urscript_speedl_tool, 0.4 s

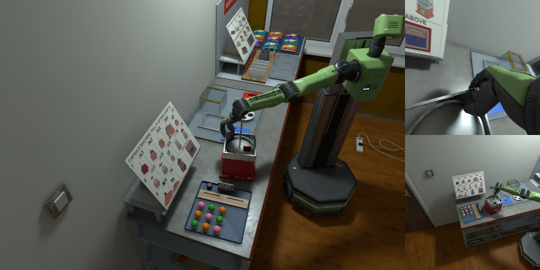R 119 1041 1133, 14 97 -20, -60 24 76, 36, tips 16 22 124, 24 72 125, 7 73 125, -10 43 55. Base. Camera 1210, -1 67 74, 100 2 0

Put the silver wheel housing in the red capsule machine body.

speedl(in_tool([-0.006, 0.002, 0.006, -0.02, 0.00, 0.08]), a=5)
rq_move(200)
set_thumb([0.000, 0.000, 0.000])
set_index([0.000, 0.000, 0.000])
set_middle([0.000, 0.000, 0.000])
set_ring([0.000, 0.000, 0.000])
set_base([0.000, 0.000, 0.000])
